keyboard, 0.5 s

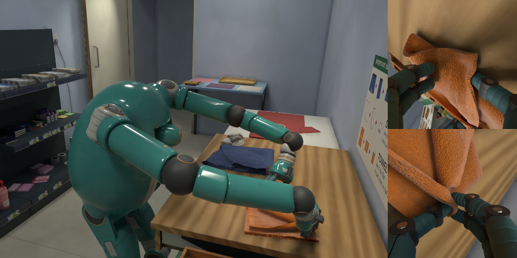R 372 579 806, 43 70 57, 42 -71 56, 0, tips 0 -9 145, 12 6 147, -12 4 147. L 282 583 927, -36 76 -53, 85 51 15, 46, tips 0 32 145, 12 -31 147, -12 -31 147. Base. Camera 1476, 1 33 94, 100 -3 0

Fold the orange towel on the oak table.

L> d1 f1 i2 e1 l1 x24 thumb 0 -11 0 index 0 12 0 middle 0 12 0
